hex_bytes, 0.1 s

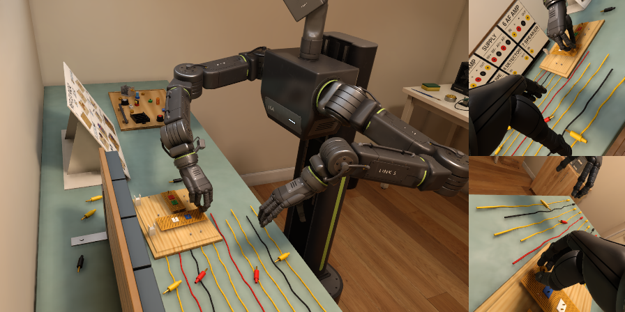R -43 628 850, 0 100 0, 67 0 -75, 7, tips 12 29 104, 20 48 105, 5 50 105, -8 36 47, -18 35 43. L 157 564 733, 0 100 0, 100 0 10, 81, tips 13 10 103, 18 -89 104, 3 -90 105, -11 -90 102, -24 -88 86. Base. Camera 679, 4 48 88, 100 -8 0

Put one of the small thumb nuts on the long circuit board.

7F87FB825800800800FFF800800800800800800800800800800800800800800800800800800800800800000800800800800800800800800800800800800800800800800800800
